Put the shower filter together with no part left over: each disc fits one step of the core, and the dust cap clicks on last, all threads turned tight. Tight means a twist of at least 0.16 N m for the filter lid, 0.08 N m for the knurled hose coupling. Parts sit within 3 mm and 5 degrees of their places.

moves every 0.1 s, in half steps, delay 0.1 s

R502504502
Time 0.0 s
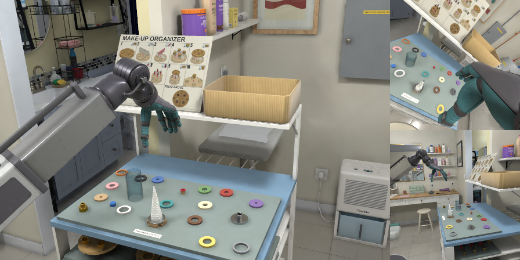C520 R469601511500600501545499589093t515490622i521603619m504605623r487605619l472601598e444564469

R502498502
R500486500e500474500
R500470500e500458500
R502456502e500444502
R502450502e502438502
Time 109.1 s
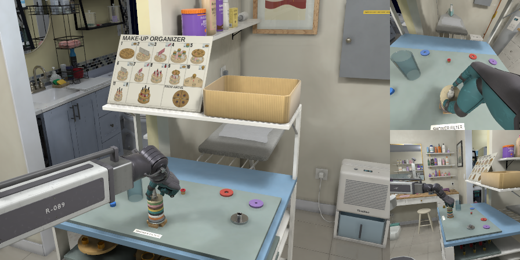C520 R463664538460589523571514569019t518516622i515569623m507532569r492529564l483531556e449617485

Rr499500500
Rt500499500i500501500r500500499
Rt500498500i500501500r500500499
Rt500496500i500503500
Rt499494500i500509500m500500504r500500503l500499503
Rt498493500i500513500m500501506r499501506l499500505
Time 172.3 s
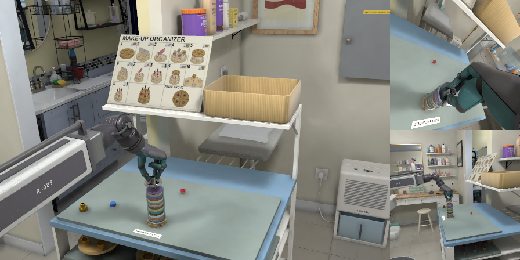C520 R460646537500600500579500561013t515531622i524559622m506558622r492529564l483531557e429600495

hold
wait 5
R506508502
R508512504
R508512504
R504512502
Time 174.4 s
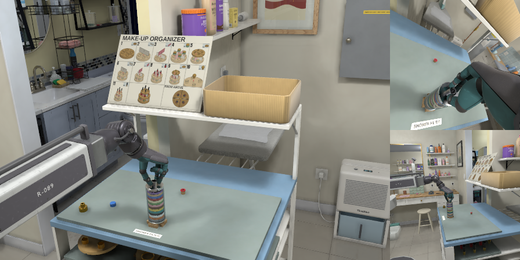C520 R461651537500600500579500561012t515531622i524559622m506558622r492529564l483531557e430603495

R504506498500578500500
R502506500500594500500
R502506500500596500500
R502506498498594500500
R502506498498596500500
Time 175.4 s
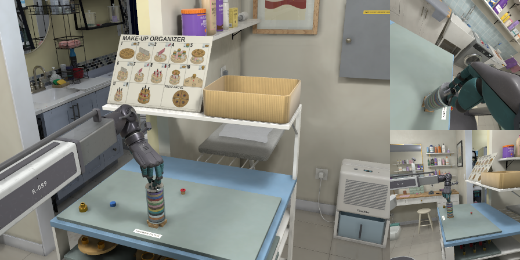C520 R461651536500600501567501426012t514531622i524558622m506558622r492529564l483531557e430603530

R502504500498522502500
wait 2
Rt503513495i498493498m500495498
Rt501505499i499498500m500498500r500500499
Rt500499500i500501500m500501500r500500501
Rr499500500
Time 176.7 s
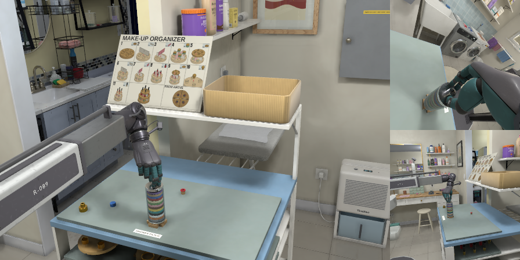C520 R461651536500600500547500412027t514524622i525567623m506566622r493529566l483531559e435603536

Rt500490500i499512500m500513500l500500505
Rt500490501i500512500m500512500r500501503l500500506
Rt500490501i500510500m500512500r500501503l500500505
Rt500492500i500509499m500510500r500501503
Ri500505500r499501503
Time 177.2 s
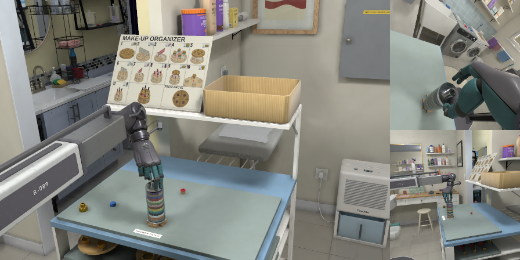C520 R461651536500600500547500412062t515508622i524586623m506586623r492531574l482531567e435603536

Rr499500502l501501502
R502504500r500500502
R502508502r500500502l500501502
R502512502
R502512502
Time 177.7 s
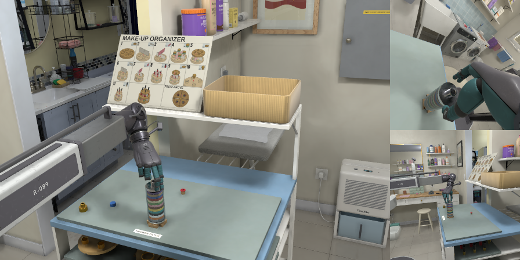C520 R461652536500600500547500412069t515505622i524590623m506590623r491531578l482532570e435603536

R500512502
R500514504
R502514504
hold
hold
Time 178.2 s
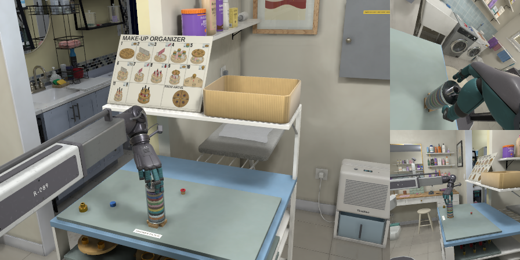C520 R461654537500600500547500412069t515505622i524590623m506590623r491531578l481532570e435606536

hold
R502504500500456500500m500499500
R502504502500410500500t501506500i499498500m500496500r500500499l501500500
R502502500500392500500t501500500i499500500m500498500
R502502500500390500500t500503500i500499500m500497500
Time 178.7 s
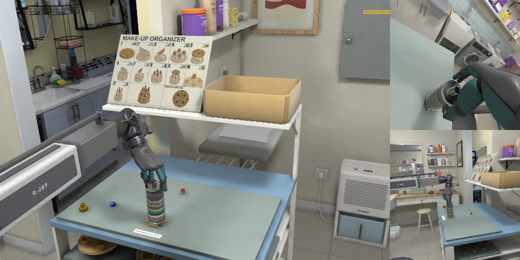C520 R461655537499600500579500438065t515508622i524588623m506588623r491531578l482532570e430606530

R502504500500388500500t500499500m500501500l500501501
R502504500502388500500
R502502500502388500500m500501500
R502502500502390500500
R502504502502390500500
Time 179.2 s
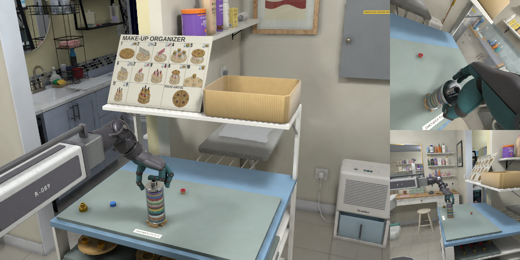C520 R461655538499600499594501535065t515507622i524588623m506588623r491532578l481532570e425606504

R502504502502388500500
R502502500502388502500
R502500500504390502500
R502500502504390502500
R502502502502388502500
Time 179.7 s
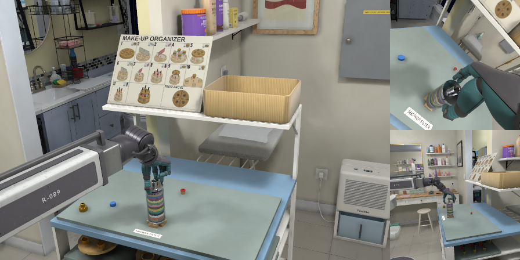C520 R461655538500600499520501598065t515507622i524588623m506588623r491532578l481532570e441606490

R502502502500388502500
R502502502502396502500
R502502502502434504500
R502502500500474504500
hold
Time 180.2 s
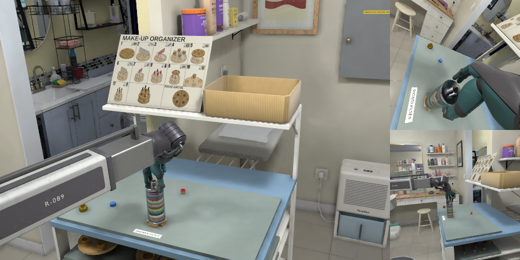C520 R461655538500600500444500583065t515507622i524588623m506588623r491532578l481532570e462606498

R502502500
Rt500501500i500498500m500498500
Rt500504500i500494500m500495500
Rt500507500m500495500
Rt500504500i500495500m500495500
Ri500495500m500495500
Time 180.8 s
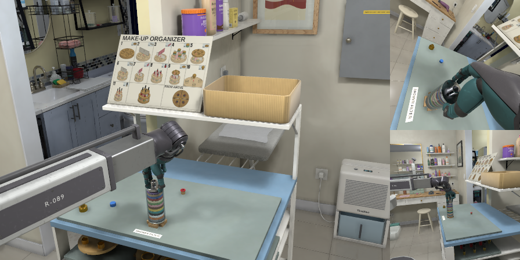C520 R461654538500600500443500582058t515511622i524583623m506584623r491532578l481532570e463606498

Rt500497500i500499500m500500501
Rt500506500i500496500m500497500r500499499l501500499
Rt501521497i499488499m500489498r500499496l501499496
Rt502533492i498482498m499483496l502499496
Rr500499496l502499496
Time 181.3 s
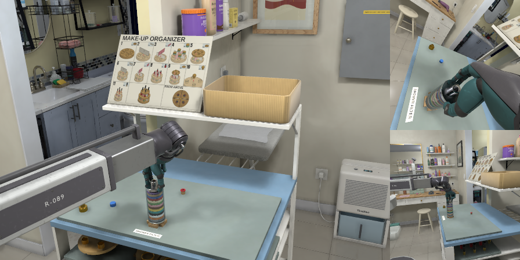C520 R461654538500600500443500582050t515513622i524579623m506579623r491531577l482532569e463606498

R500504502500508500500t503529493i498483498r500499496l502500496
R502504502500546500500t502524494i499485498m500488497r500499496l501500496
R502504500500586498500t502521496i499487499m501490498r500499496l501499496
R500506500500606498500t502516497i499490499m501492498r500499496l501499496
R500506500500612500500t501512498i499492499m500494499r500499496l501500496
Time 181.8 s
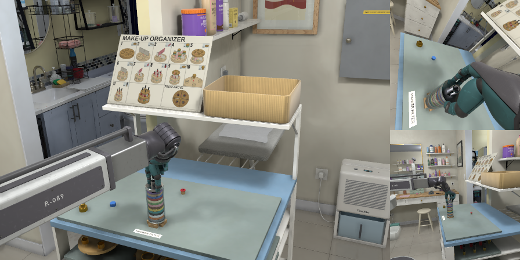C520 R461654538500600499472500596048t515514622i524578623m506578623r492530571l483531562e456606493

R502506500500612500500t502509498i499494499m500496499r500499496
R502506500500612498500t502507499i499495500m500497500r500500496
R502504502500612496500t502506499
R502504502500610496500i499493500l500500502
R502504502500610498500t501508499m500495499r500501498l500500502
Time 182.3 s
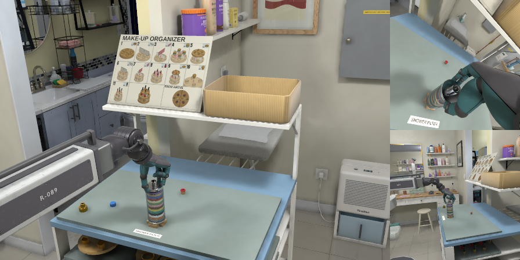C520 R461654537499600500567501574050t515514622i524579623m506579623r492529567l484531558e433606493

R502504502500612498500t502509499r500500497l500500501
R502504502498612498500
R500504502498610498500
R500504502498610498500t502509499m500497500l501500500
R500504502498612498500
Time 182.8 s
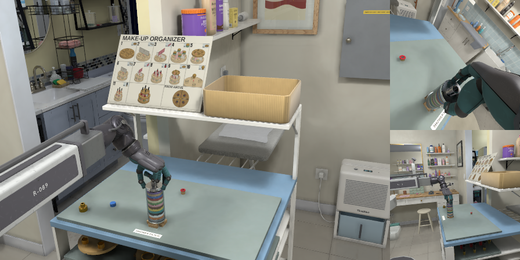C520 R461655537499600501598501482050t515513622i524578623m506579623r492529565l483531558e424606514

R500502504498612500500
R500502504498604500500t502508499
R502502502496566500500i499494500m500496499r499501499l500500502
hold
Rm500497499
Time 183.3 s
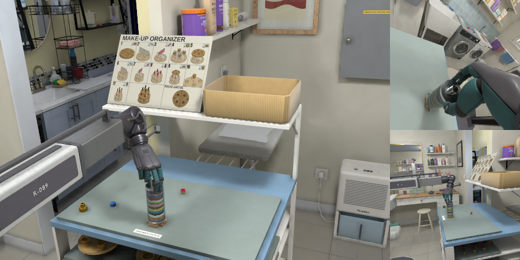C520 R460655537501600501548500412050t515513622i524579623m506579623r492529565l483531557e434606536

Rt502510498i499493499m500496499r500500499l501500502
Ri499494499l501500501
Rt500503500i500498500m500499500r500500499
Rt500499500i500500501m500501500r500500499l500500499
Ri500500501
Rt500499500i500501500m500501500
Rt500499500m500501500l500500501
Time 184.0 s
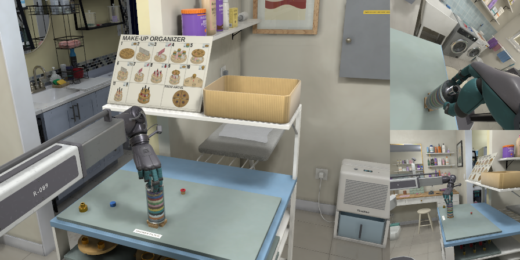C520 R460655537500600500547500412053t515512622i524580624m506580623r492529566l482531557e435606537

Rt500496500i500503500m500503500l500500501
Rt500494500i500507500m500508500r500500503l500500502
Rt500496500i500507500m501509500r499501505l500500508
Rm500505500r499501506l500500506
R502504500500494500500m500501500r500501506l501500506
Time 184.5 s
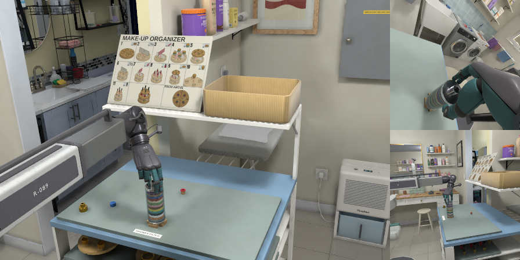C520 R460655537500600500547499412065t515507622i524586623m506588623r492529568l482530560e435606537

R502504500502456502500m500499500r500502504l501500505
R502504500502414502500r500501503
R502502498500394500500r500501503l500501502
R502502500500390498500l500501502
R502502500500390500500r500500502
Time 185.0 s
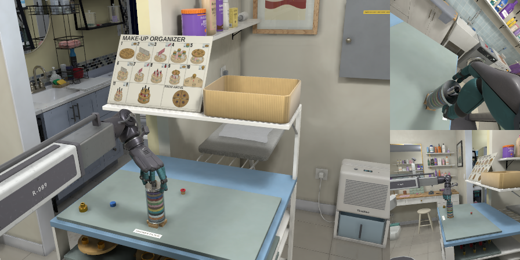C520 R461655537499600500584501447066t515507622i524588623m506589623r492531576l482530567e427606525

R502504500500388500500l500501502
R502504500502388500500
R502504500502388500500l500501502
R502502502502390500500
R502502502502390502500
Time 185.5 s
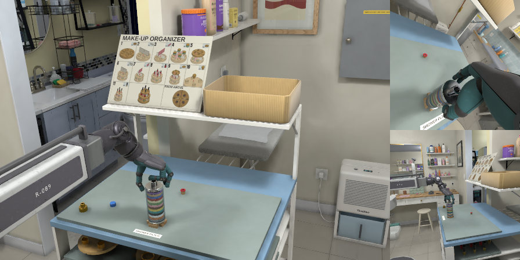C520 R461655537499600499590501544066t515507622i524588623m506589623r492531578l482532570e427606500

R502502502502388502500
R502502502504388502500
R502502502504390502500
R502500502502390502500
R502500502500388502500
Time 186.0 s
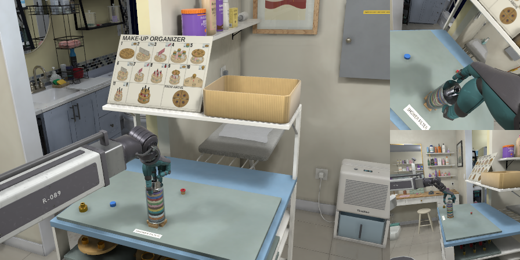C520 R461655538501600499510501600066t515507622i524588623m506589623r492531578l482532570e446606490

R502502502500396504500
R502502500502434504500
R502502500500474502500
hold
R500502502500500502500
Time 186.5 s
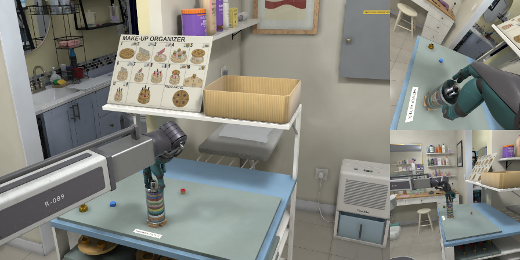C520 R461655538501600500443500582066t515507622i524588623m506589623r492531578l482532570e463606498

hold
hold
Rt500502500i500501500m500498500
Rt500505500i500498500m500495500
Ri500494500
Ri500491500m500495500
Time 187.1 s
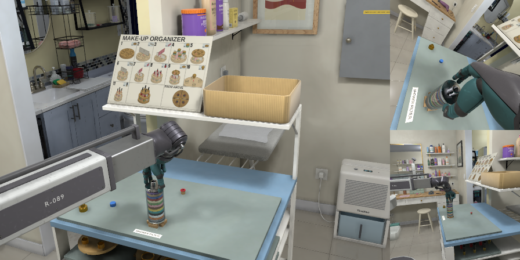C520 R461654538500600500443500582061t515509622i524587623m506585623r492531578l482532570e463606498

Rt500502500i500497500m500495500
Ri500497500m500495500
Rt500502500i500498500
Rt500504499i499498500m500497499
Rt501517497i499493500m500491498r500499496l501500498
Rt502529493i499487499m500485496l501499496
R502502500500508500500t502528493i499487499m500484496r500499496l502499496
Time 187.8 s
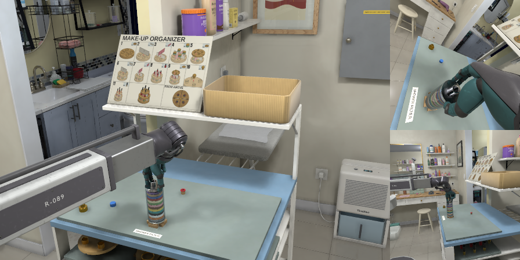C520 R461655538500600500443500582050t515514622i524579623m506580623r492531577l482532569e463606498

R502504500500546500500t502528493i499485498m500482496r500499496l502499496
R502504500498586500500t503525494i498486498m500483496r500499496l502500496
R500504500498606498500t503521496i498489499m500486497r500499496l501499496
R500504500500610498500t503516497i498493499m500490498r500499496l501499496
R500504500502610498500t503512498i499495500m500492499r500499496l500499496
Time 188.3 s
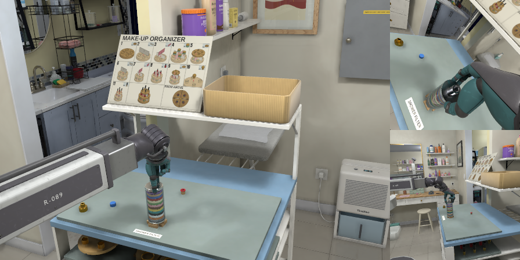C520 R461655538499600499502501600049t514514622i524578623m506579623r492529572l484530562e451606491

R502504500500610498500t502508499i499497500m500494499r500499496
R502504500500612498500t502506499m500494499r500499496l500501499
R500504502500612496500t501505499m500494499r500500497
R500504502500612496500t501507499m500493499
R502504502500610498500t501509499i500495500r500501498l500501500
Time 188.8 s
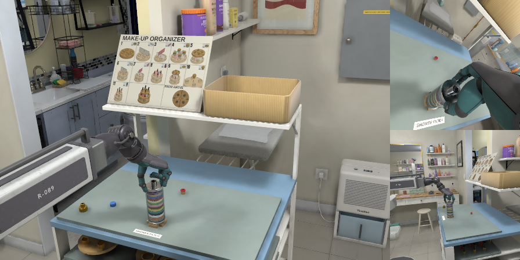C520 R461655537499600500586501551050t515513622i524579623m506579623r492528567l483530558e429606496

R502504502500610498500t502511498m500492498r500500497
R500504504498612498500t502512498l500500499
R500502504498612500500t502511498r499500497
R500502502498612500500t502512498i499494499m500491498
R500502502498612500500t503518497i498491499m500488498
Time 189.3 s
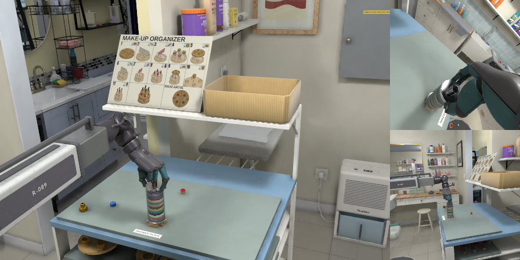C520 R461655537500600501588501453050t515514622i524579623m506579623r492529565l483531557e425606520

R500502502498604500500
R502502502496566500500t503515497i499493499m500490498
Rt502513498i499494500m500492499r500500498
Rt502511499i499495500m500493499
Rt501510499i499496500
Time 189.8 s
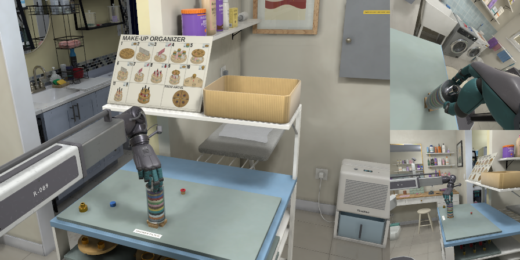C520 R460655537501600500547500412050t515514622i524579623m506579623r492529564l483531557e435606537

Rt501507499i500497500m500495499r500500499
Rt500503500i500499500m500498500
Rt500500499i500501500m500501500r499500500
Rt500499500r499500500
Ri500501500m500501500r500501500
Rt500499500i500501500m500501500r500500499
Rt501497500i500503500m500503500r500500499
Rt501494500i500507500m500508500r500500503l500500503
Rt500495500i500507500m500509499r500501506l500500505
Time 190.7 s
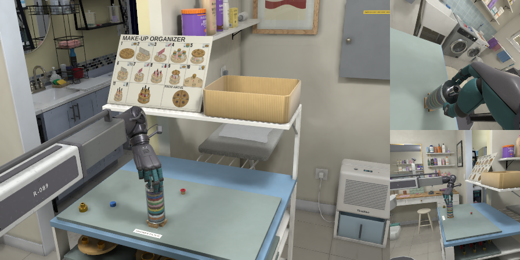C520 R461655537500600500547500412057t515510622i524582623m506583624r492529565l483531557e435606537

Rt500498500m500505499l500501510
R502502500500494500500m500501500l500501506
R502504500502456500500m500499500r500501503
R502504500502414502500r499501503l500501502
R502502498500394500500r499501503l500501503
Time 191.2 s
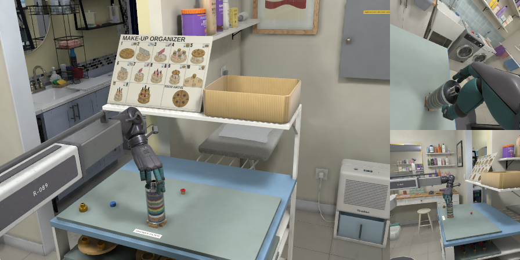C520 R461655537500600501565500424067t515506622i524588623m506589623r492530572l482531565e432606534

R502502500500390500500r499501503
R502504500500390500500r500501503l500501502
R502504500500388500500l500501502
R502504500502388500500r500500502
R502504502502388500500l501500503
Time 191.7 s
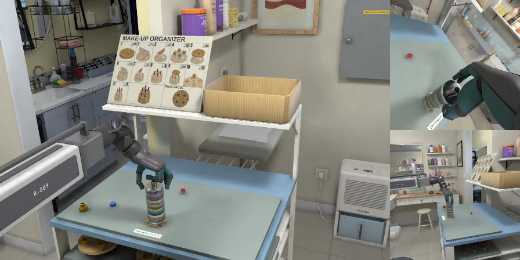C520 R461655537499600499599501515066t515507622i524588623m506589623r491531577l482533568e424606510

R502502502502390500500
R502502500502390502500l500500501
R502502500502388502500l500500501
R502502502504390502500
R502502502504390502500
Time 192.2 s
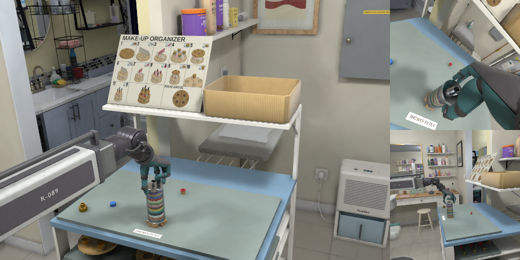C520 R461655537500600498539501592066t515507622i524588623m506589623r491531579l482532570e437606491

R502502502502388502500
R502502502502388502500
R502502502500396504500
R502502502500434504500
R502502502500474502500
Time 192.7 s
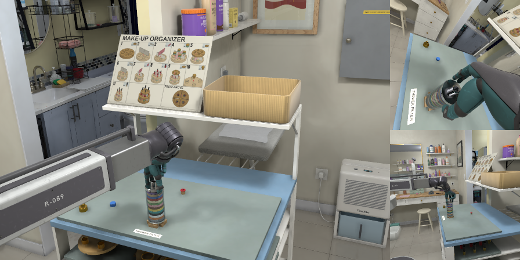C520 R461655538501600500447501585066t515507622i524588623m506589623r491531579l482532570e460606496

R500502500
hold
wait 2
Rt500504500i500499500m500497500
Rt500505500i500496500m500493500
Ri500493500m500495500
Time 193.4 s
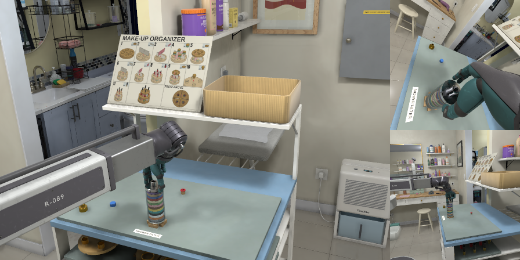C520 R461655538500600500443500582063t515508622i524587623m506587623r491531579l482532570e463606498

Rt500503500i500496500m500495500
Ri500497500m500495500
Rt500502500i500497500
Ri500499500m500499500r500500499
Rt500514498i499494500m500494499r500499496l501500498
Rt501526494i499488499m500488497l501499496
